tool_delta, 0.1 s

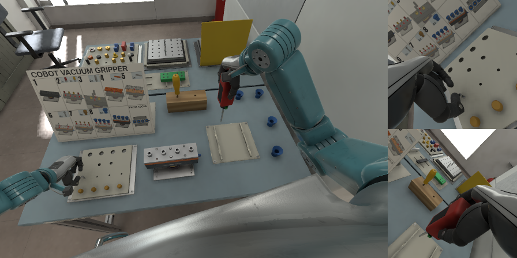R 103 375 400, 0 100 0, -26 0 97, 35, tips 16 21 124, 25 71 125, 7 71 125. L -418 627 220, 0 100 0, 12 0 -99, 7, tips 17 -31 106, 18 -63 108, 7 -44 74. Base. Head -17 56. Camera 672, 0 83 56, 100 0 0

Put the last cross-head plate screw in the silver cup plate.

R500500499500500500485t505541484i496479494m499479492 L498501516500500500501t500500500i500500500m500500500 E501500
